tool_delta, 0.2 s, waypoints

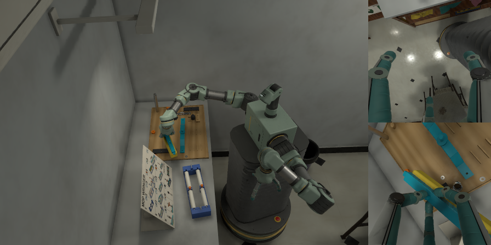R -203 1444 1345, -14 91 40, 29 42 -86, 18, tips 0 -14 143, 18 8 145, -16 8 145. L 312 1295 818, 0 100 0, -30 0 95, 142, tips 0 82 147, 71 -41 147, -71 -41 147. Base. Camera 1624, -4 71 71, 100 6 0

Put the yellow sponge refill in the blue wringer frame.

R498535488500501501486t500511494i478491487m521492488 L500501500500500500500 B500500500
